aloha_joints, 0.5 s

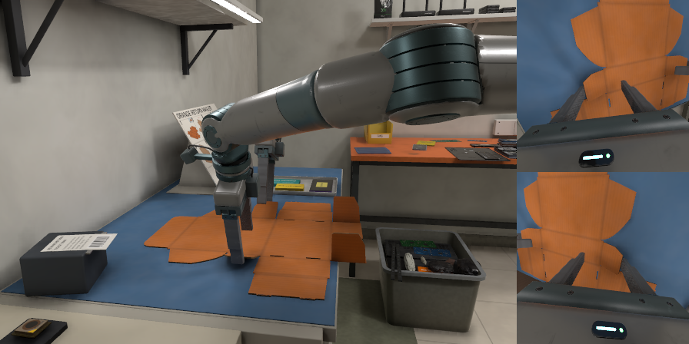R joints 93 24 -109 68 -64 61 -143, 742 -98 46, 0 35 -94, -1 -94 -35, 87. L joints 93 31 -108 69 -64 64 -150, 743 178 45, 0 -34 -94, 0 -94 34, 87. Torso joints 649. Base. Camera 562 947 374, 18 -96 -23, -98 -18 -2
[1.622, 0.540, -1.889, 1.197, -1.111, 1.116, -2.622, 0.68, 1.629, 0.418, -1.904, 1.193, -1.111, 1.068, -2.498, 0.68, 0.649, 0.000, 0.000, 0.000]

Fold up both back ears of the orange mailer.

[1.641, 0.479, -1.864, 1.213, -1.104, 1.109, -2.550, 0.36, 1.644, 0.344, -1.874, 1.173, -1.099, 1.075, -2.441, 0.36, 0.649, 0.000, 0.000, 0.000]
